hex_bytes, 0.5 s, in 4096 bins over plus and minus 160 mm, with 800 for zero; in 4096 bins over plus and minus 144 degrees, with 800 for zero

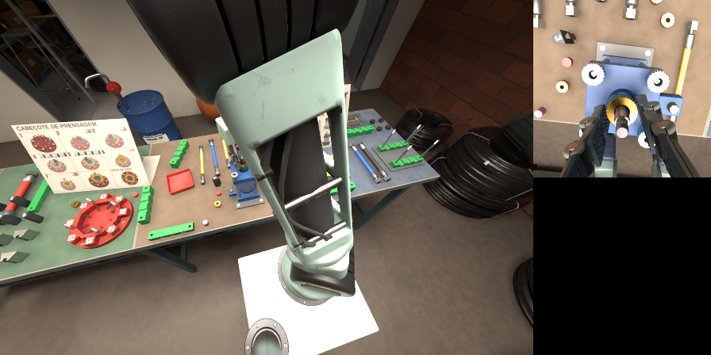R -86 485 414, 0 100 0, 81 0 59, 35. Base. Camera 705, 0 82 58, 100 0 0

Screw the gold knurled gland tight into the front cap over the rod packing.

8037F88027FE8006FFACF800800800
